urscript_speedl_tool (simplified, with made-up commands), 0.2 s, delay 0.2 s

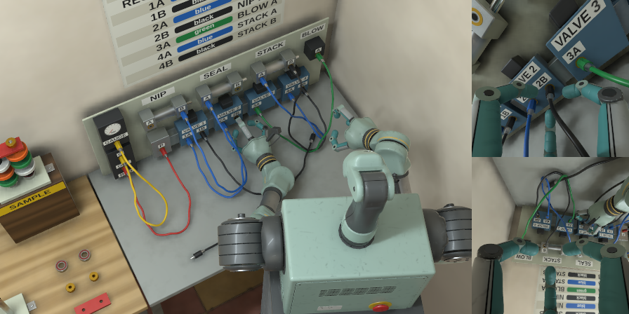R 278 1522 1010, -43 56 71, -90 -31 -30, 41, tips 0 -28 132, 25 15 132, -24 14 132. L 4 1690 1120, -47 5 88, 86 23 45, 42, tips 0 29 133, 25 -14 133, -25 -15 132. Base. Camera 1761, -1 86 51, 100 1 0

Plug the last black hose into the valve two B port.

right: speedl(in_tool([0.000, 0.000, 0.000, 0.00, 0.00, 0.00]), a=5)
right: rq_move(181)
right: set_thumb([0.000, 0.000, 0.000])
right: set_index([0.000, 0.000, 0.000])
right: set_middle([0.000, 0.000, 0.000])
left: speedl(in_tool([0.036, 0.032, -0.103, -0.10, 0.00, -0.03]), a=5)
left: rq_move(180)
left: set_thumb([0.000, 0.000, 0.000])
left: set_index([0.000, 0.000, 0.000])
left: set_middle([0.000, 0.000, 0.000])
set_base([0.000, 0.000, 0.00])
